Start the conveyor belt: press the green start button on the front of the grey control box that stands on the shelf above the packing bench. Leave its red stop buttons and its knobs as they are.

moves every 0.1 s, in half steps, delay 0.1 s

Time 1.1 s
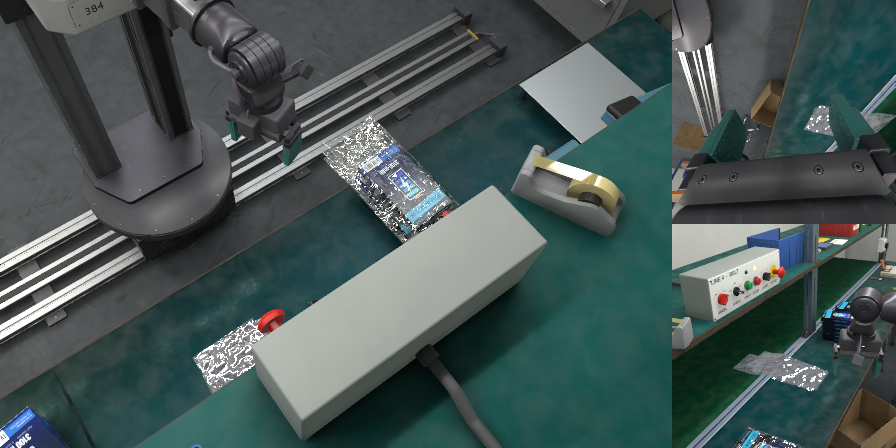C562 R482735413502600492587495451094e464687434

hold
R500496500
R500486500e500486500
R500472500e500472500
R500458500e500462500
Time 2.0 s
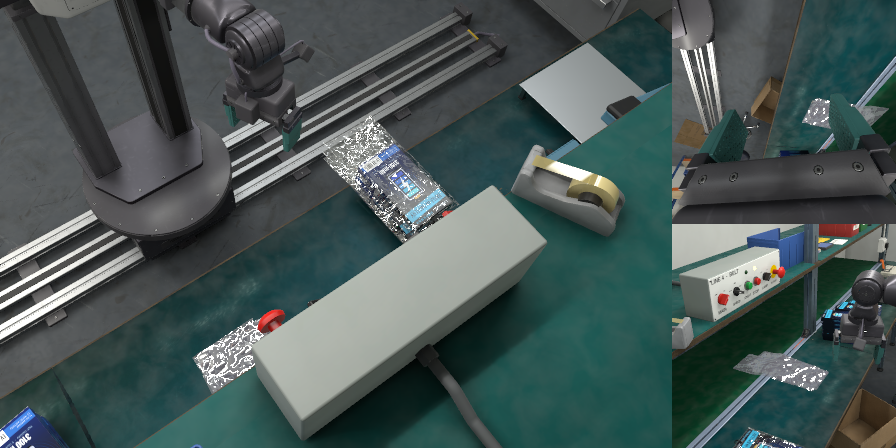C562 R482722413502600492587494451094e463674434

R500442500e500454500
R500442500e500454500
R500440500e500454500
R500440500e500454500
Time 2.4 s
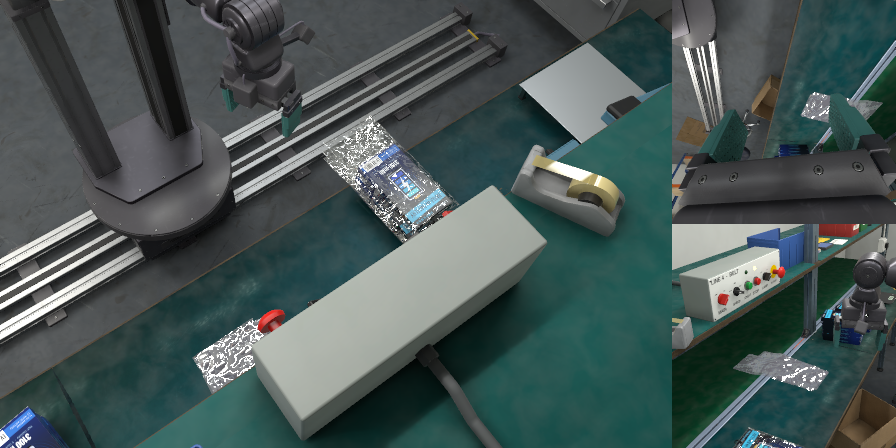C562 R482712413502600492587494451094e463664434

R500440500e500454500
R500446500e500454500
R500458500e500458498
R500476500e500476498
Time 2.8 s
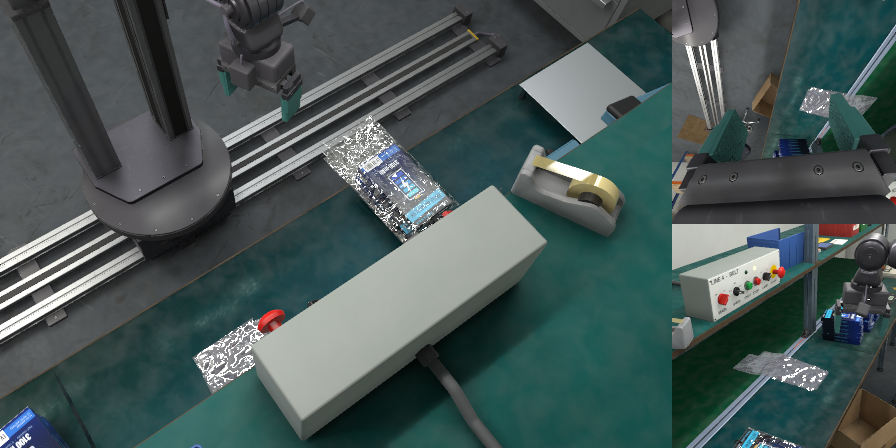C562 R482704413502600492587494451094e464656434

hold
hold
hold
hold
R513498481494508492493
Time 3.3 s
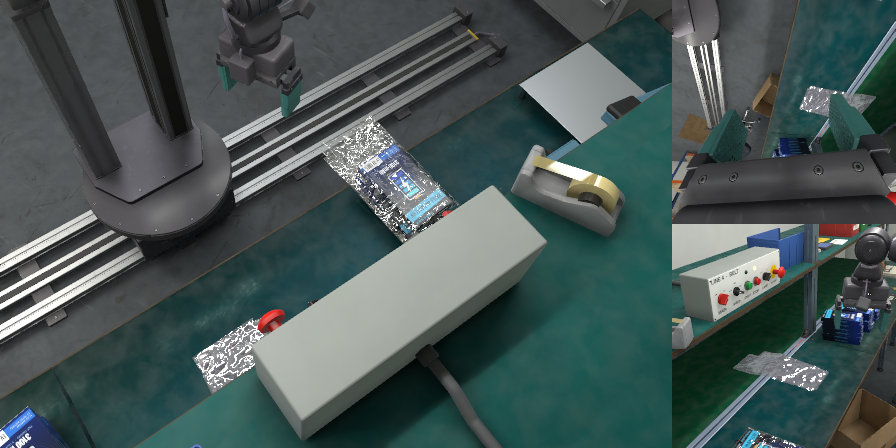C562 R482702413502600492587495451094e464653434

R529496458487520484486
R543494437483530477500
R553490423482538473482
R560486412484546467500
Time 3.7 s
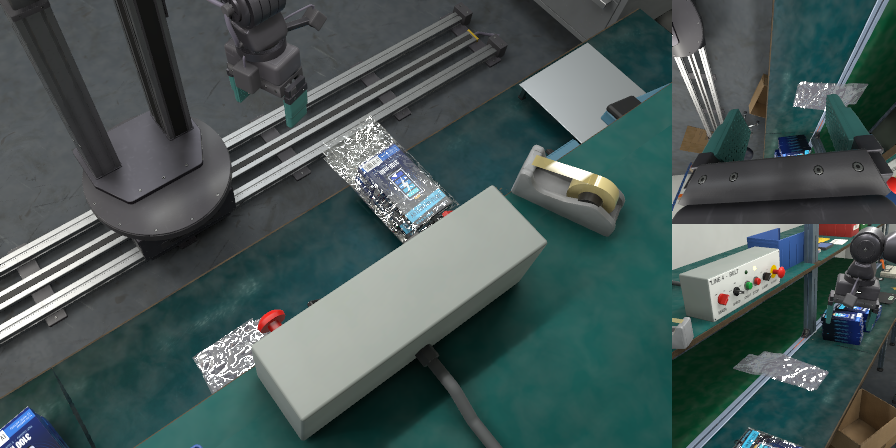C562 R487701405510598484579483441082e465653431

R559482406485552463493
R555480407489558462500
R553480408493560461494
R550482410500564461500
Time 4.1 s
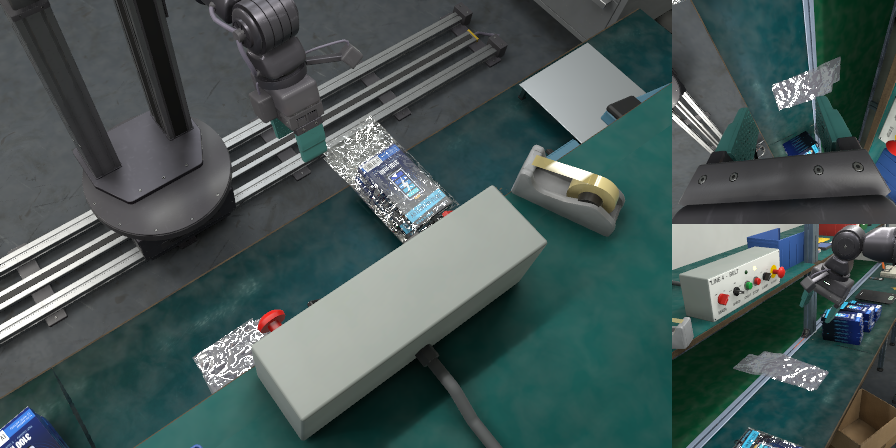C562 R500698384526591467540459418062e472653417

R545484413506566460493
R540486417512570460500
R535490420517572459494
R532492424521576458500
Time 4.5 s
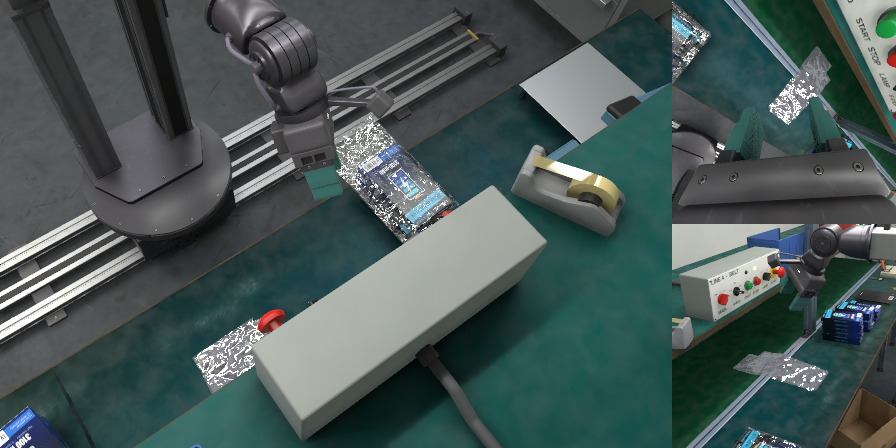C562 R509695366532585458485461409049e478653404

R531496427525576459500
R524496438526570463500
R518498447523562467500
R512498462517546475500
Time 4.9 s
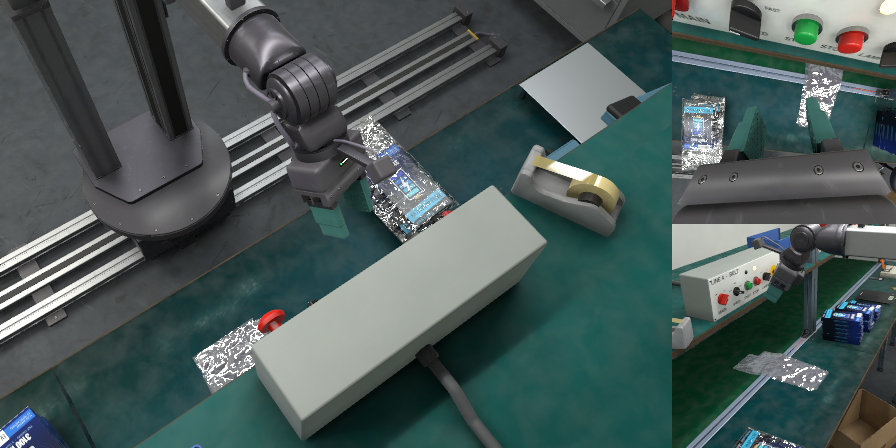C562 R515694352532584456433488427047e484653392

R508500475510530484500
R505498489504514491500
hold
R500500500500500500500
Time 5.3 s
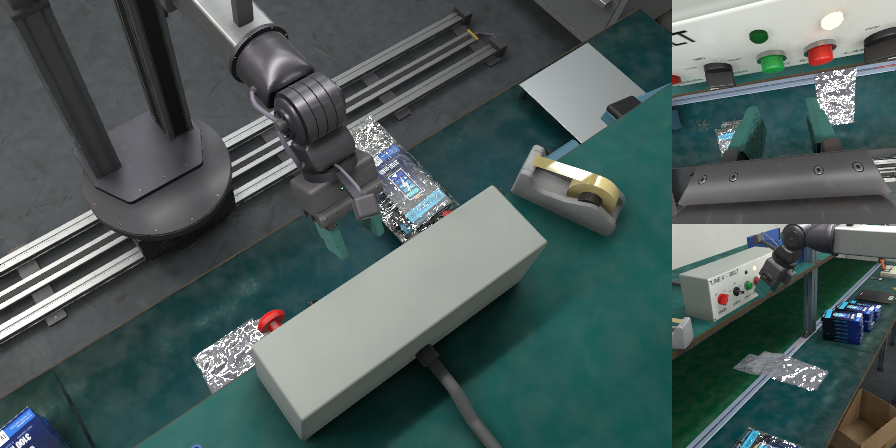C562 R516694347533583455419500441047e485653389

hold
hold
R502500499500500500460
R505500495500500500460
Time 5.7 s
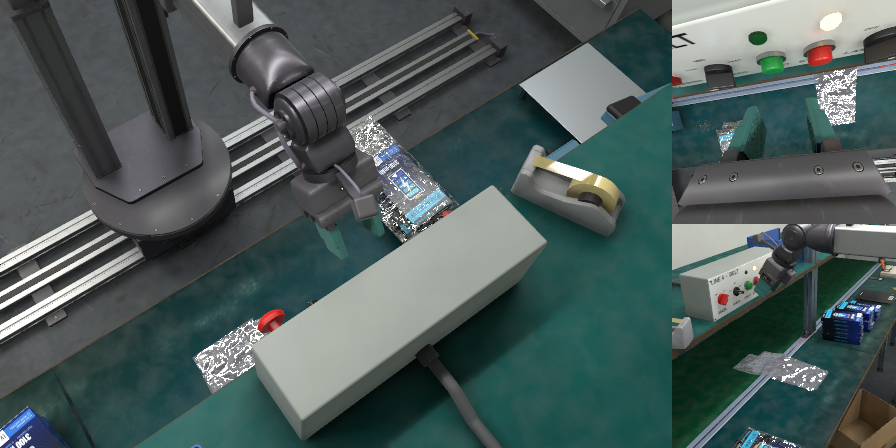C562 R516694347533583455419500441047e485653389

R508502492501500502460
R508502492
R506502491502500500461
R506500491
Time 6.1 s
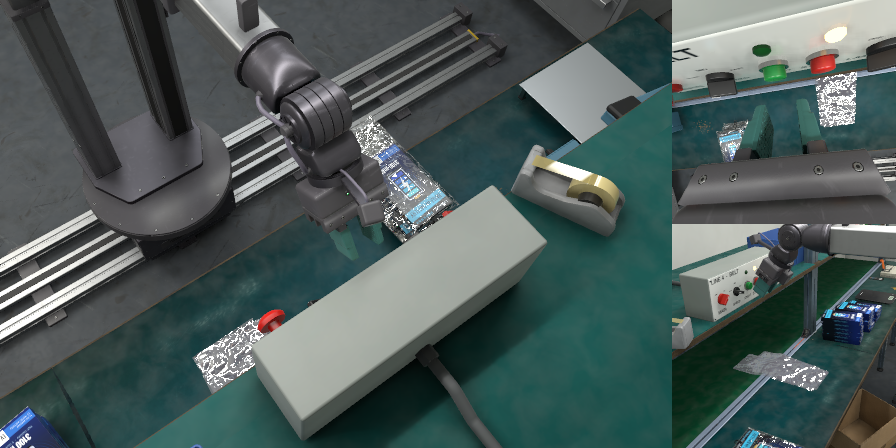C562 R518694345532584456419500441021e487653387

R508500492
R508502492
R508502492501500502500
R507500489
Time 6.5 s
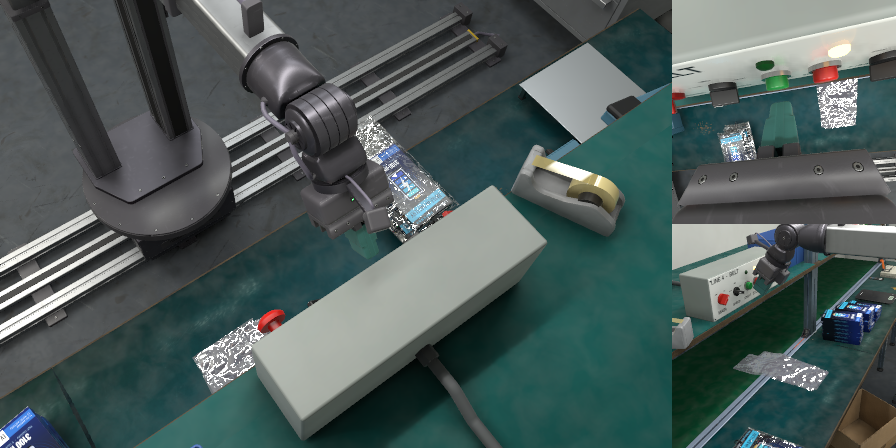C562 R520694343532584456419500441000e489653384

R507500489
R506500491
R508500492
R509500490
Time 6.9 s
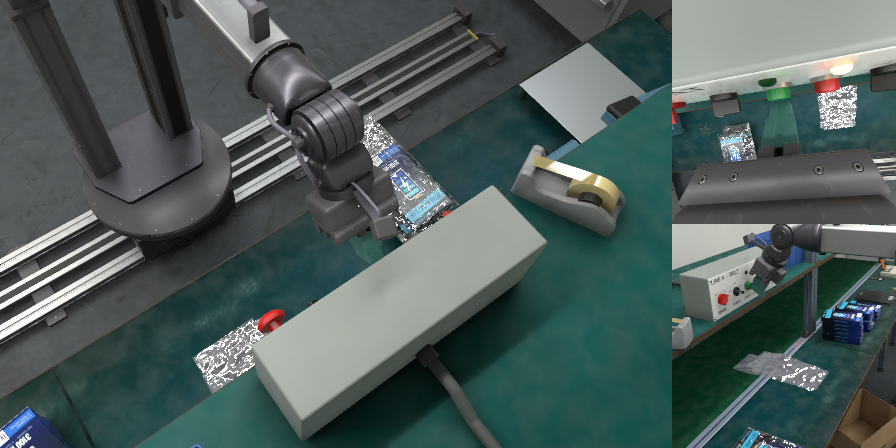C562 R521694341531585457419500441000e491653382

R507500489
R507500489
R507500489
R500500500
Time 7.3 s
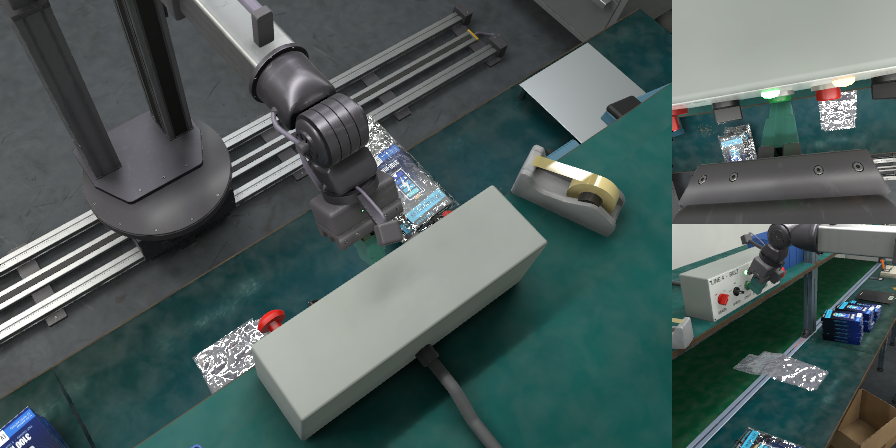C562 R522694340531585457419500441000e492653381

hold
hold
hold
hold
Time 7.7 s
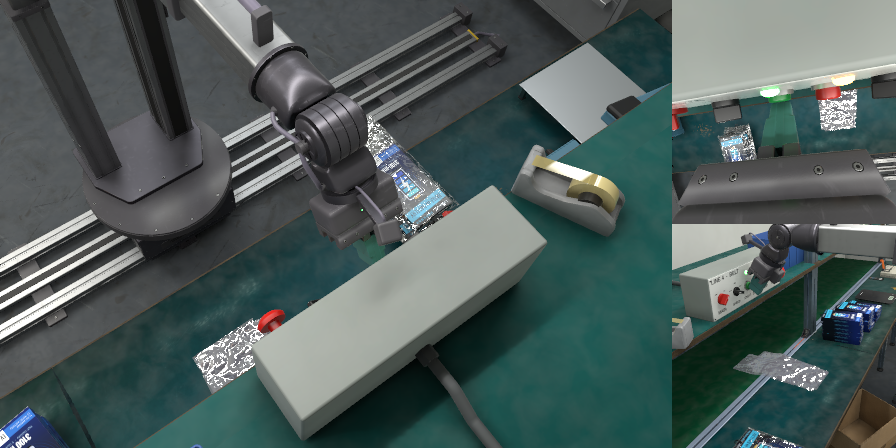C562 R522694341531585457419500441000e491653381

hold
R491500512
R481500526500500500540
R468500545500500500540
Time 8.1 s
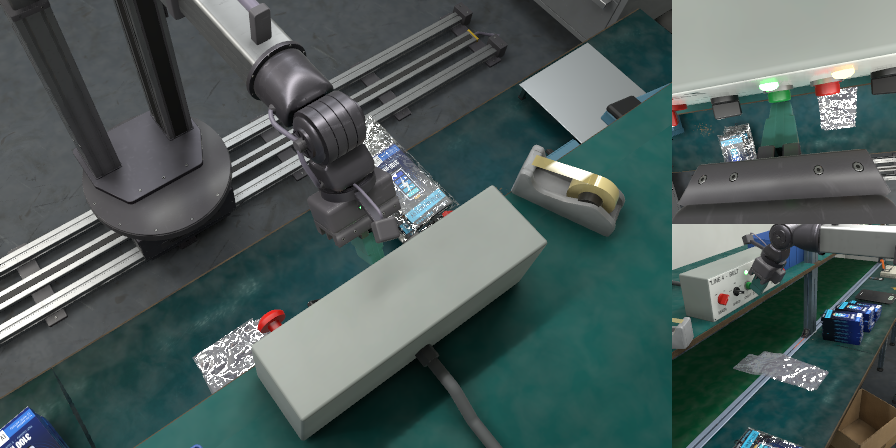C562 R520695343531585457419500441000e489653384

R458500557500500500540
R450500566500500500540
R450500566500500500540
R455500561500500500540
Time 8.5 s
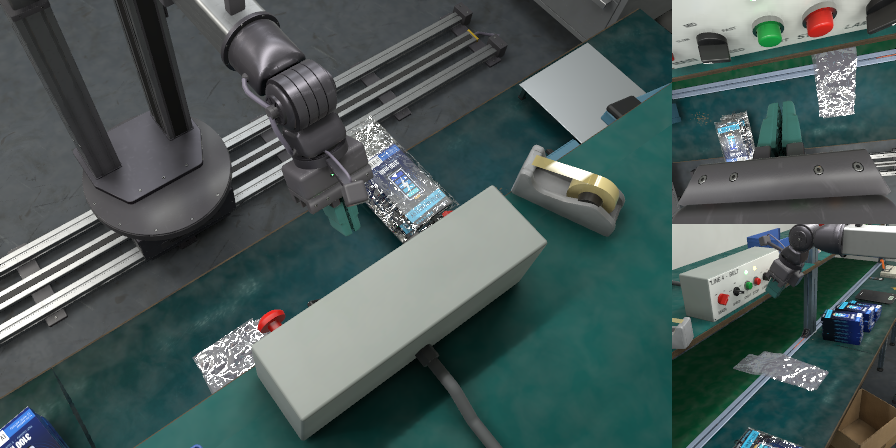C562 R510694356531584457419500441012e480653397

R464500551500500500540
R475500535500500500540
R484500521500500500540
R491502510502500500540
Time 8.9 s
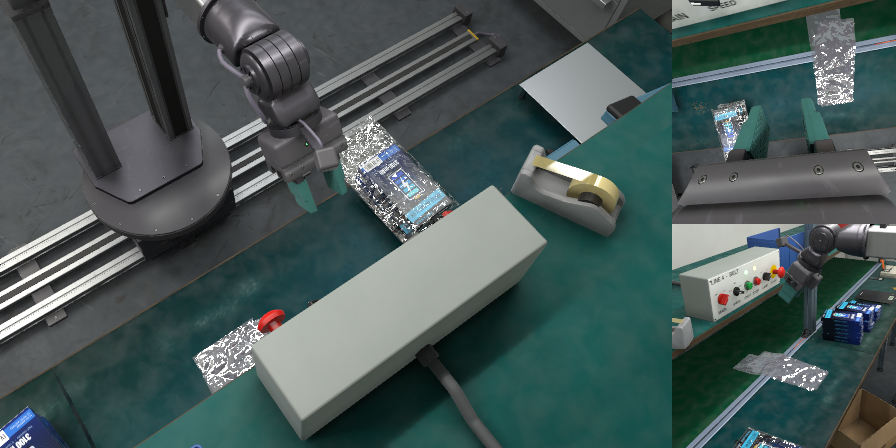C562 R505694364532584456419500441048e474653405

R497502503502500500540
R500500500500500500537
hold
hold
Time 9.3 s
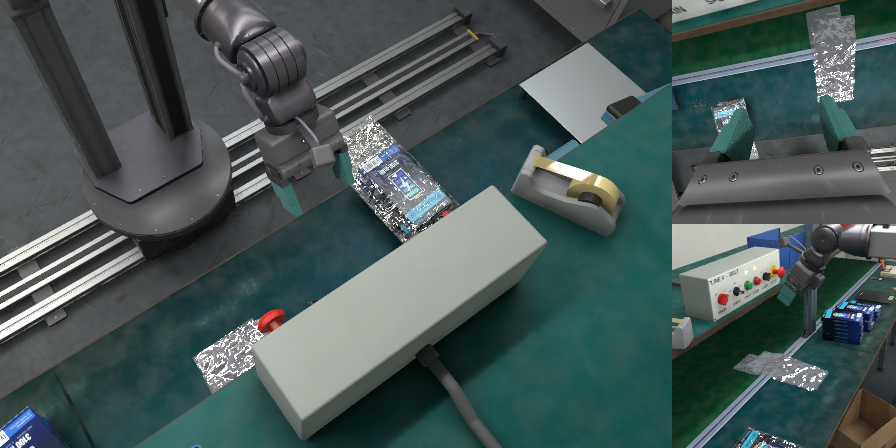C562 R504694365532584457419500441079e473653405

hold
hold
hold
hold
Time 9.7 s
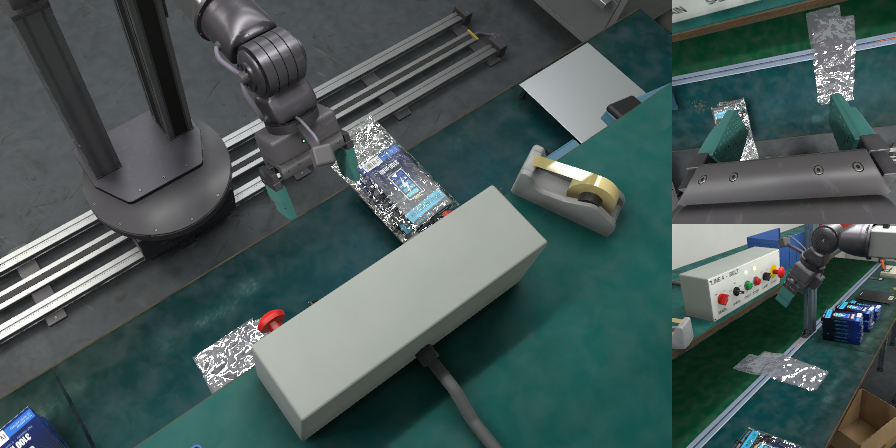C562 R504694365531584457419500441094e474653405

hold
hold
hold
hold
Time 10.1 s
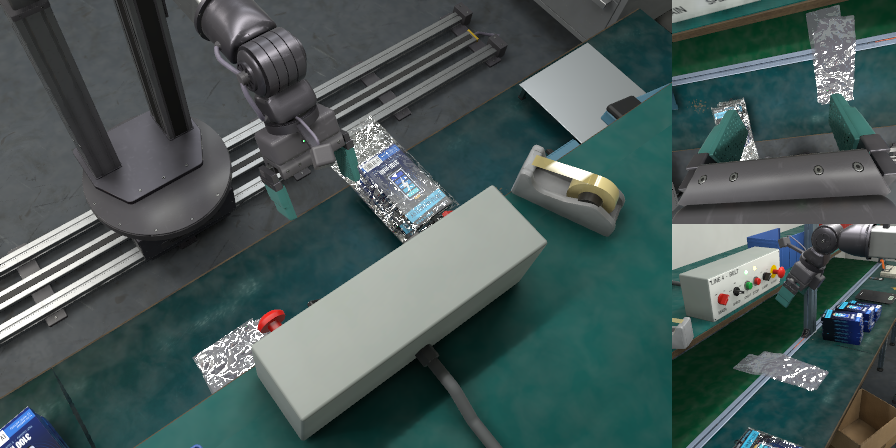C562 R504694365531584457419500441094e474653405

hold
hold
hold
hold
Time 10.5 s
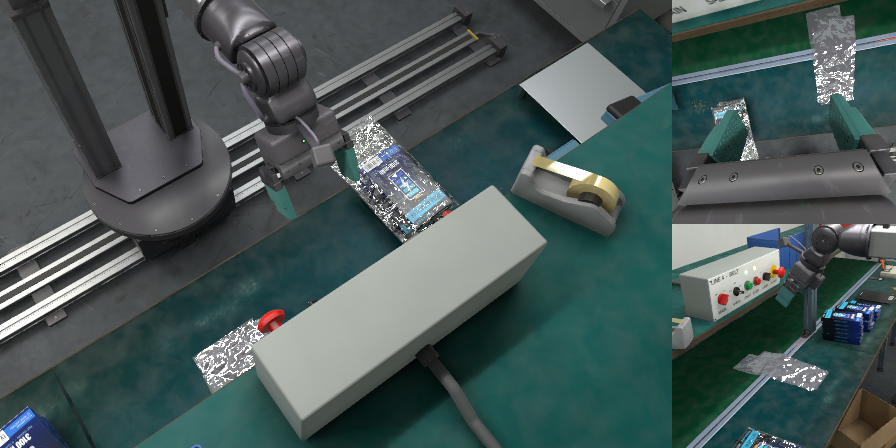C562 R504694365531584457419500441094e474653405

hold
hold
hold
hold
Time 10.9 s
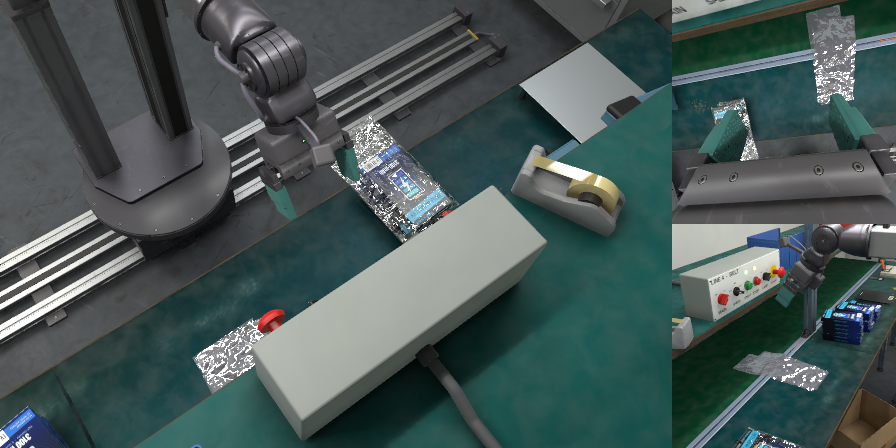C562 R504694365531584457419500441094e474653405

done
